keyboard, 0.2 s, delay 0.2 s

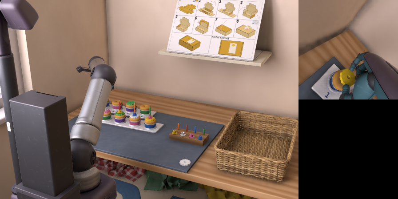R -249 755 1969, 0 100 0, 22 0 98, 22, tips 17 22 106, 17 72 108, 6 45 64, -10 42 57, -21 41 52. Camera 830, -1 37 93, 100 2 0

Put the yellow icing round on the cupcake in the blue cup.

> a1 f3 x15 index -1 1 0
